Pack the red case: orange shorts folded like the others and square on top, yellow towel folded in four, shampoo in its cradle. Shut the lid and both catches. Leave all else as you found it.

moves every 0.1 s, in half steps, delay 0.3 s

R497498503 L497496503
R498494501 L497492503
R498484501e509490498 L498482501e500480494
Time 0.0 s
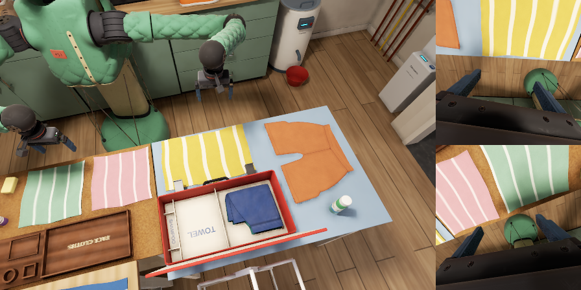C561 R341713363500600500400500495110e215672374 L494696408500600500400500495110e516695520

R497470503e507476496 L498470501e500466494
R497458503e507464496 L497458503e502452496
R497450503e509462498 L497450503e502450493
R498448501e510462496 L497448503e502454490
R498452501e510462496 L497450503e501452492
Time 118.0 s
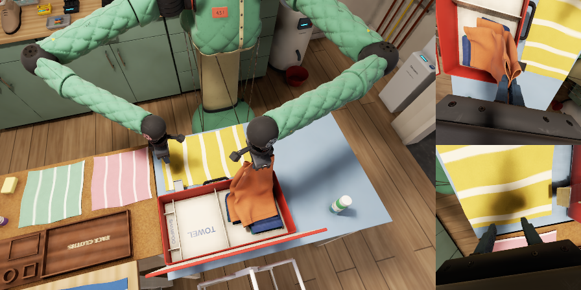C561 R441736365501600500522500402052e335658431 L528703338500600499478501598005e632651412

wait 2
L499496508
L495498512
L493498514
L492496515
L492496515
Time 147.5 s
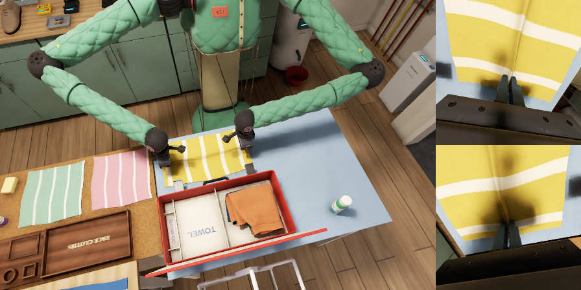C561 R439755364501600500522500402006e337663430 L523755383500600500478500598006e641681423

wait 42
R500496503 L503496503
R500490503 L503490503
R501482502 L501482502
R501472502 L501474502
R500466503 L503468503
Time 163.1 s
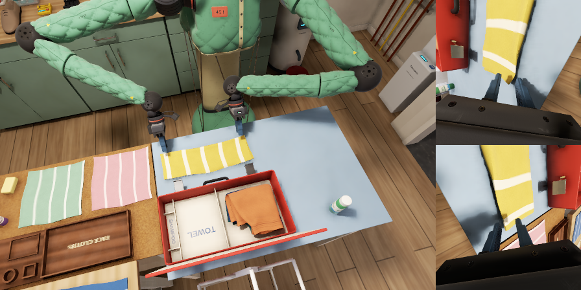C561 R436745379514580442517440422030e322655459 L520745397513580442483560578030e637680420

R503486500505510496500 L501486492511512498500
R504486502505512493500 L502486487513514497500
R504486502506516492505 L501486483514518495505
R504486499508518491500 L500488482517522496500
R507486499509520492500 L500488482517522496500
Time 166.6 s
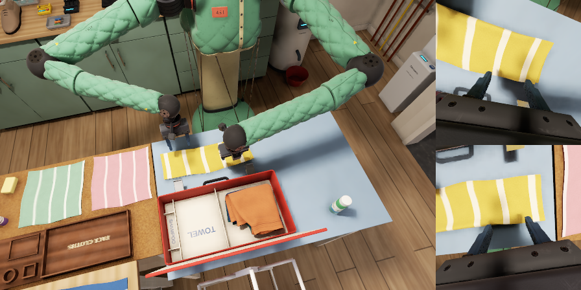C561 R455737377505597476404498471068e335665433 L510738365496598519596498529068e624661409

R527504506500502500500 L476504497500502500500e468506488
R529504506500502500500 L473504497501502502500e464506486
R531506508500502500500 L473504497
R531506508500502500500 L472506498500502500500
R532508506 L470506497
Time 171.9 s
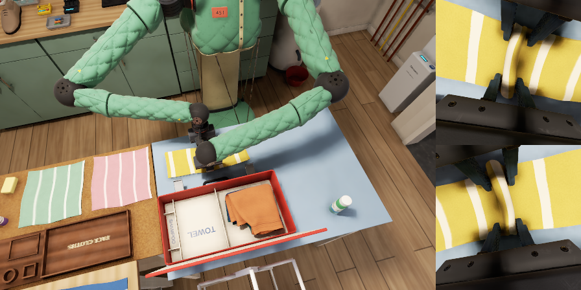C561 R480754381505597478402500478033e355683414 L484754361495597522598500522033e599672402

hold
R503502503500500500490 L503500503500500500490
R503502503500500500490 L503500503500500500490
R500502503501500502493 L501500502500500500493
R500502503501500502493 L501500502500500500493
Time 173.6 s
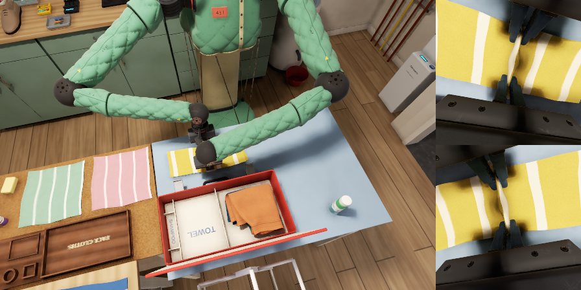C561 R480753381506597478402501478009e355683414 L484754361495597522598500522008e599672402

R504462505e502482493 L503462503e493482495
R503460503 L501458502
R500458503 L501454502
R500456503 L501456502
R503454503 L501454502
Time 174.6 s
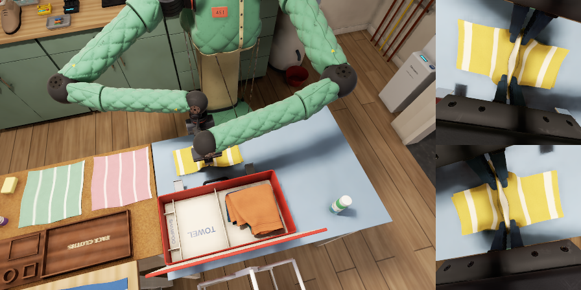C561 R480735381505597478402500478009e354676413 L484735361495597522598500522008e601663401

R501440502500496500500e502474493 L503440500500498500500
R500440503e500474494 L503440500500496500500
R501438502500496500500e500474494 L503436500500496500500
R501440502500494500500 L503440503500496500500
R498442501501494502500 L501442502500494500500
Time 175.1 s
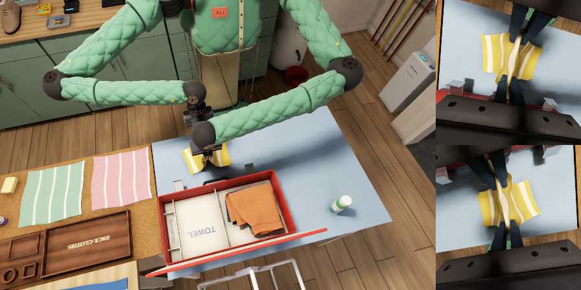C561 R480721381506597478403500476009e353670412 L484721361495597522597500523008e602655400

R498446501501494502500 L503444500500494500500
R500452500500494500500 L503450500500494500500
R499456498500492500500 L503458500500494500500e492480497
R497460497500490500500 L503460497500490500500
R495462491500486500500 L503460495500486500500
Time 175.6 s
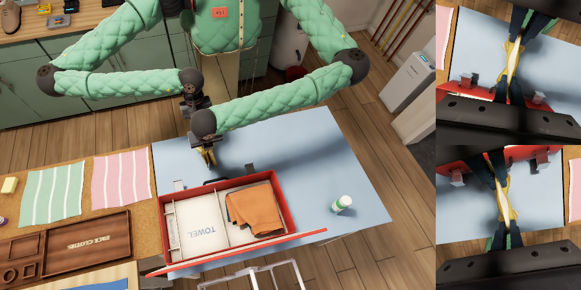C561 R479706380506597478404500472009e352663411 L485706361494597521596500528008e604648400

R492464485500480500500 L504464489500480500500
R489464478500476500500e486482512 L504464483500476500500
R485464471500470500500e483478514 L506464479500472500500
R484466466500466500500e488488513 L504466478499468498500
R483468459500464500500e491496511 L503468473499464498500
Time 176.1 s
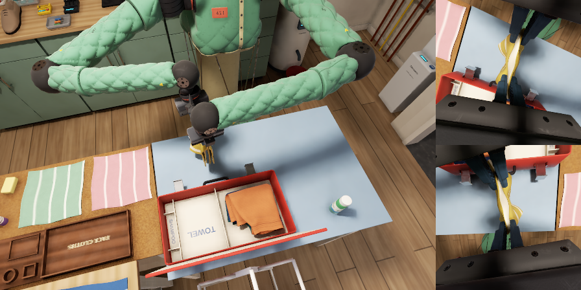C561 R477696377509597479408500460009e351659412 L485696358491597521592500540008e605642400

R483468454500462500500e491494508 L504468468498460501500
R483472451500462500500 L504474468498460501500
R484474448498460501500 L505474466500460500500
R485478449498462501500 L504476468500462500500
R487482448500464500500 L502482469498464501500e486492496
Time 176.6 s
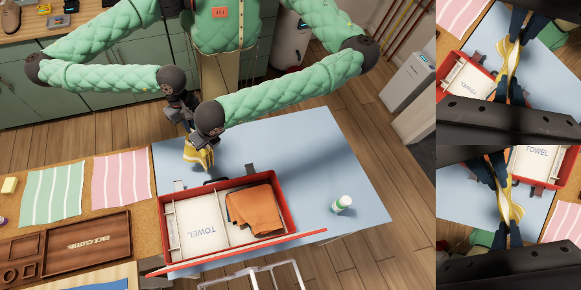C561 R472688365515597484426501433009e347654415 L486688350485597517574500567008e606637401

R489488448500466500500 L502486469498466501500
R491492450498468501500 L502490466500468500500
R492494448498470501500 L502492466499470498500
R494496447498472501500 L502496466497472500500
R494498441497472500500e526506475 L503496460496472501500
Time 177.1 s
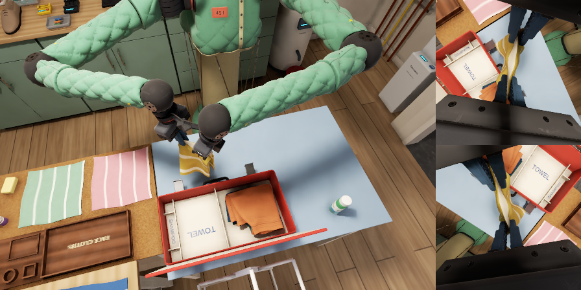C561 R468684350520597490452500412008e348653414 L486684341480597511548500588008e606633401

R496498437496472501500e529504472 L503496455496472501500
R496498437494472502500e533506468 L502496453496472501500
R496498435494472502500e536510466 L503498452494472500500
R498498430493472501500e536506466 L503496449493472501500
R499496429493474501500 L502494448493474501500
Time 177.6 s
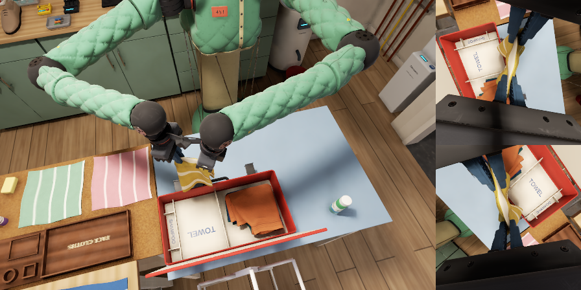C561 R466684334522597493477499403008e352654410 L486683329478597504524502597008e603632400

R500496431491474502500 L502496448492474499500e460504490
R500496433491476502500 L502496451492474499500e461502492
R501498438493478501500 L503496455492478499500e461502492
R501498441493480501500 L503496455492480499500e458506491
R501498446493482501500 L503496458493480498500e455510491
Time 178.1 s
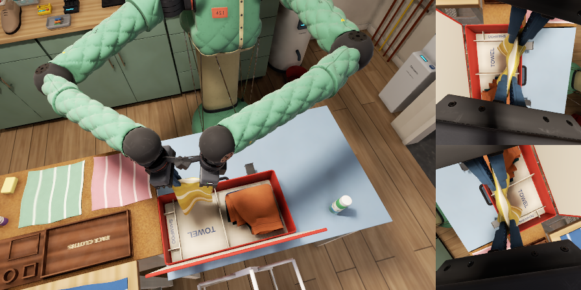C561 R466684314523597494501493400008e360654402 L485684314478597493499507600008e597631399

R502498451493484501500 L501498462494482500500e455512491
R501496459493488501500 L502496469494486500500e458508491
R502496469494490500500 L503494476496490498500
R502496485 L504494489496494498500
R500498497498498501500
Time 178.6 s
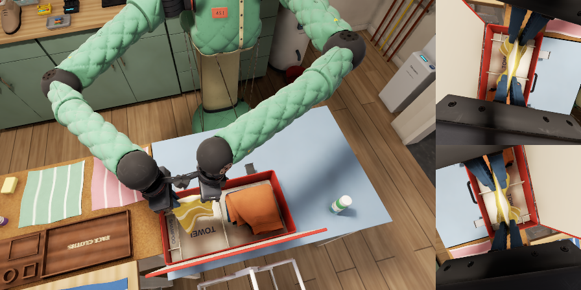C561 R466684299525597493518488402008e368654396 L485684302480597484482512598008e591629398

hold
hold
hold
hold
hold
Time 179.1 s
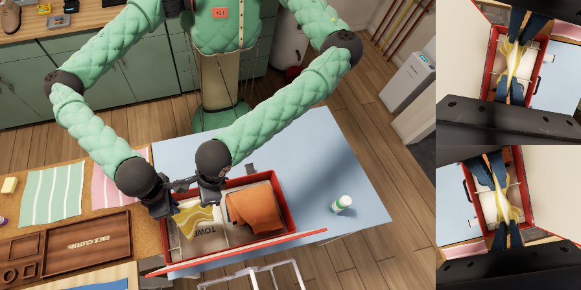C561 R466684295526596492521486403008e370654394 L485683299481596482479514597008e589629398

hold
hold
hold
hold
hold
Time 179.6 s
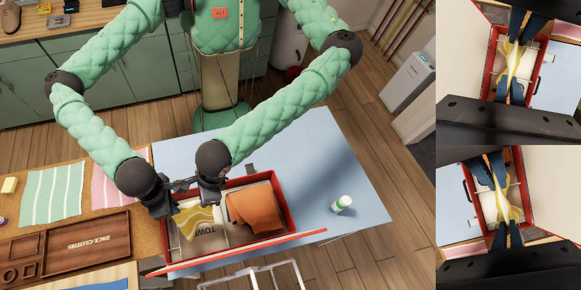C561 R466684295526596492521486403008e370654394 L485684299481596482479514597008e589629398

hold
hold
hold
hold
hold
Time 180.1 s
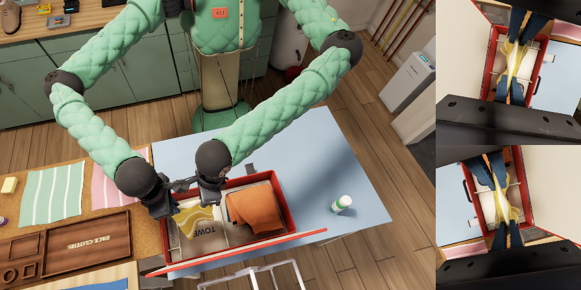C561 R466684295526596492521486403008e370654394 L485684299481596482479514597008e589629398

hold
hold
hold
hold
hold
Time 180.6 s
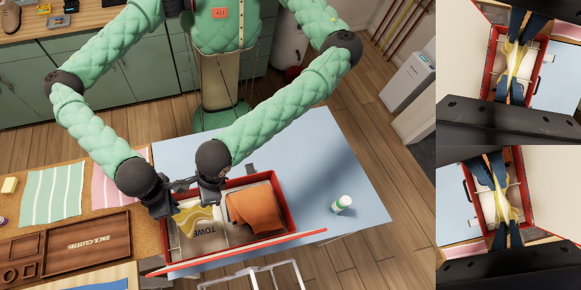C561 R466684295526596492521486403008e370654394 L485684299481596482479514597008e589629398

hold
hold
hold
hold
hold
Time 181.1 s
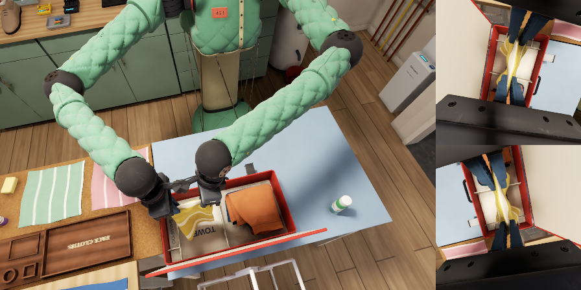C561 R466684295526596492521486403008e370654394 L485684299481596482479514597008e589629398

hold
hold
hold
hold
hold
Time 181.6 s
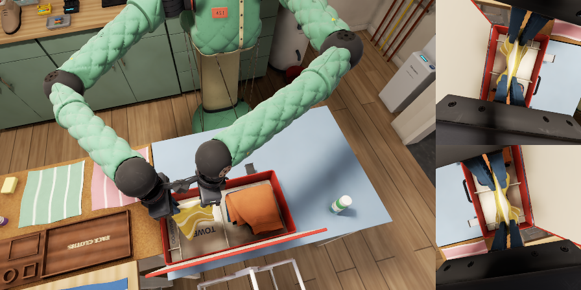C561 R466684295526596492521486403008e370654394 L485684299481596482479514597008e589629398

hold
hold
hold
hold
hold
hold
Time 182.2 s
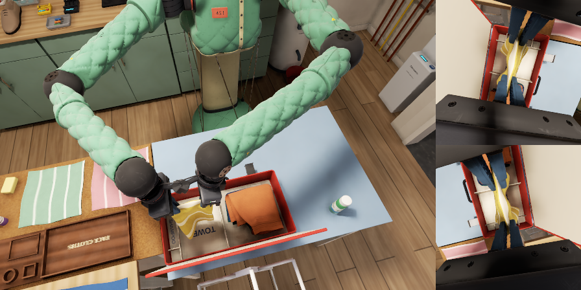C561 R466684295526596492521486403008e370654394 L485684299481596482479514597008e589629398

R502502493497500500500 L506500495497500500500
R505506482496500501500 L510506484496500498500
R507510475493500501500 L510512475493500498500
R508514469492500499500 L511514470492500497500
R509518468492500499500 L512516468492500497500
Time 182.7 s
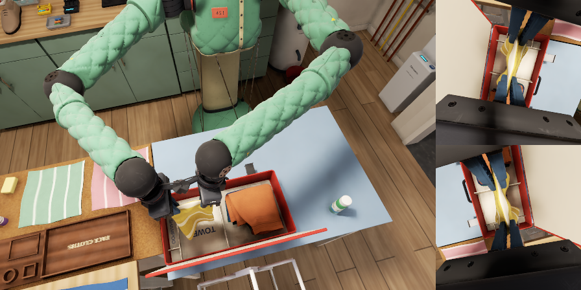C561 R466684294526596491521485403008e371654394 L485684299481596481479515597008e589629398

R509520468492500499500 L512518468490500498500
R509520468490500501500 L512520468490500498500e464526495
R509522468490500501500 L513522470490500498500e458522491
R507522475492502499500 L510520475e462528496
R505522482 L508520482496500498500
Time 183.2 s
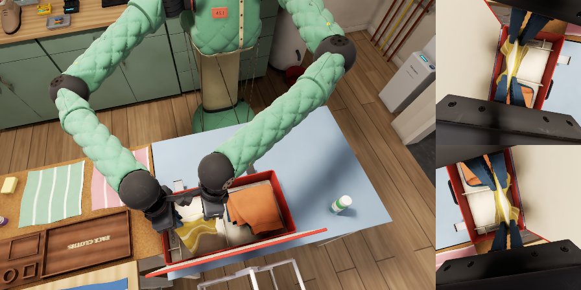C561 R468689285527595486521480404008e375657391 L488688290482595475479521596008e585632397

R504520486494500500500 L506520489496500498500
R502524490 L506522492
R503526492 L505526493496500498500
R503526492 L506528495
R503528495e524512487 L506528495
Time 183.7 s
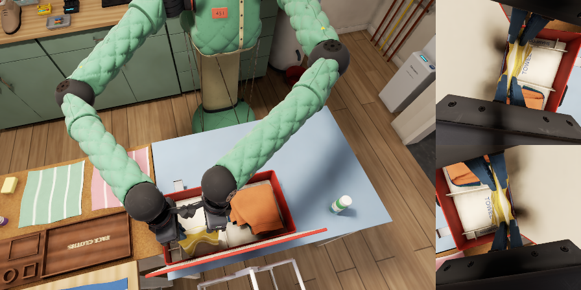C561 R470695278528594481521474406008e378660390 L489695282483594471479525595008e582635396

R502528496 L506526495497500500500
R502526496497502500500 L504526499
R502528499 L504526499
R500526500 L504524502
R501524502 L503522503e466524498
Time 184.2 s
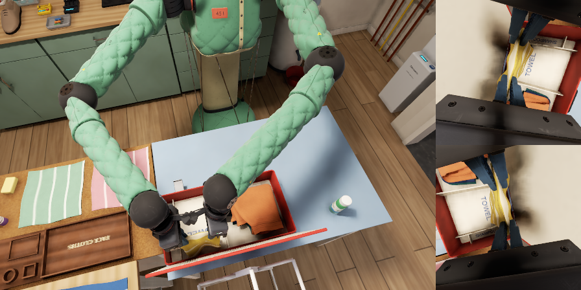C561 R471703275528594480521474406008e380662389 L490703280484594470479527594008e580640396

R501520504 L502520506
R498516510 L502516511
R496514517498500501500 L500514518
R496514522 L498512523
R495514525 L498512525
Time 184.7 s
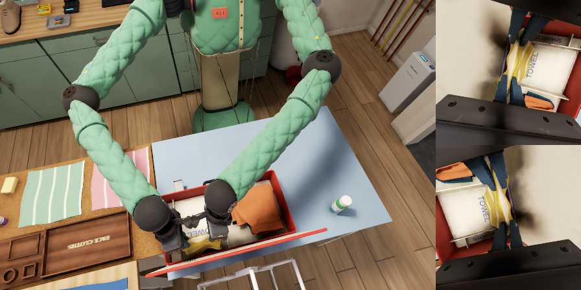C561 R471710275528594480521473406008e380665389 L490710279484594469479527594008e579643396

R495514528501500502500 L498514528502500499500
R494514529 L498514531
R494514529 L496514532501500502500
R495518534501502502500 L496516535501500502500
R493520535 L496518535503500500500
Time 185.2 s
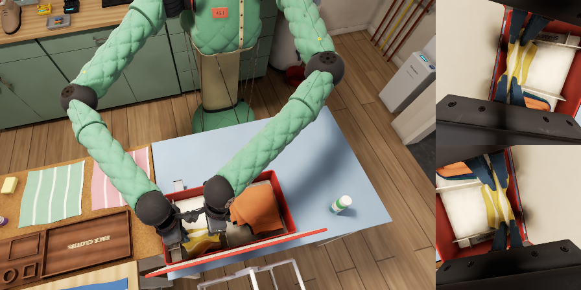C561 R470715280528594480521474406008e376667392 L489714284484594470479527594008e582645396

R492520536504500502500 L496520535503500500500e487518498
R492522539506500500500 L494522539504502499500
R493524541504500502500 L494522542506500500500
R492524539505500503500e495510507 L494522542506500500500
R493524538507500502500e498510504 L494524539506500500500
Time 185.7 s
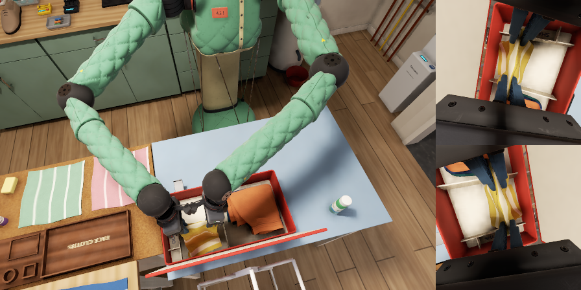C561 R468720288527594482521476405008e371670396 L487720292483594472479524595008e587647396

R492524536507500502500e500512503 L495526536507500502500
R492528536508500503500 L495528536507500502500
R493528535508500503500 L496528535507500502500
R493530535508500503500 L496528535508500501500
R494528532508500503500 L496526535508502501500
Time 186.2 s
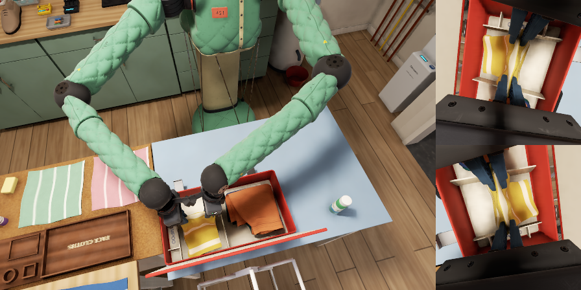C561 R466727298527595487522481404008e367671400 L485727302482596477478519596008e590650397

R496514522 L498514523506502500500
R498504510
R500498503501502502500 L502498506
R500498503
hold
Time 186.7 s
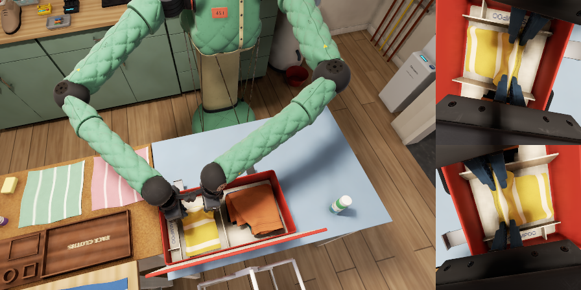C561 R464734305525597493522487403008e364673402 L484734309481597483479513597008e591655398

hold
R502488499498500501500 L504486499500500500500
R503476492496500501500 L506474492497500500500e480494496
R504464483494500500500 L508464485493500498500
R506460479493502498500 L507458481492500497500
R506456476492502499500 L509454476492500497500
